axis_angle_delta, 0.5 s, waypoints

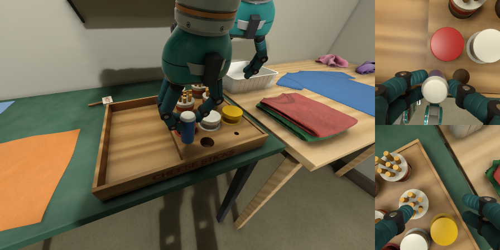R 489 -269 157, 31 -15 -94, -43 -90 0, 59, tips 0 -38 146, 12 38 147, -12 38 146. L 376 -101 120, 22 2 -97, 1 -100 -1, 23, tips 0 19 146, 12 -20 146, -12 -22 146. Base. Head -20 40. Camera 188 -29 272, 72 -26 -64, -34 -94 0

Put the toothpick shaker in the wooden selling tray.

right position: 0.0 0.0 0.0; gripper: 5.8; thumb: 0.0 0.0 0.0; index: 0.0 0.0 0.0; middle: 0.0 0.0 0.0
left position: -0.2 -5.0 -1.3; rotation: -0.05 -0.01 1.00 1.1; gripper: 0.8; thumb: 0.0 -0.8 -0.2; index: 0.0 0.5 -0.1; middle: 0.0 0.6 -0.2
base: 0.0 0.0 0.0
